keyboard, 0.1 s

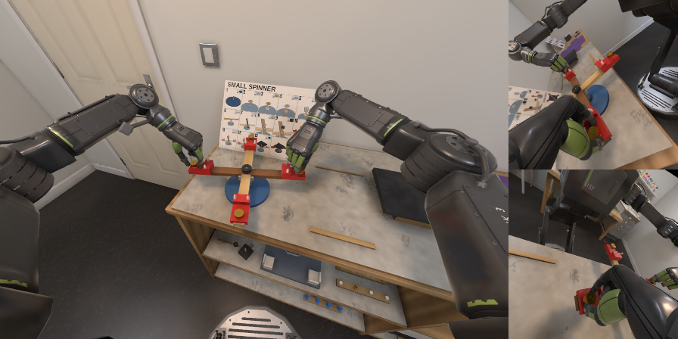R 153 376 403, 0 100 0, -69 0 -72, 9, tips 15 31 124, 15 68 125, 6 44 74, -10 40 66, -22 40 59. L -202 376 421, -1 100 0, -98 0 21, 14, tips 15 -26 124, 16 -65 125, 6 -45 63, -10 -43 55, -22 -42 50. Base. Head 3 44. Camera 510, 0 69 72, 100 0 0

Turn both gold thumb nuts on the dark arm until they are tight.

R> r1 e6 x9 thumb 0 6 -2 index 1 -6 -2 middle 0 0 -2 ring 0 0 -2 little 1 0 -1 L> w1 q5 z6 middle 0 0 2 ring 0 0 2 little 0 0 2
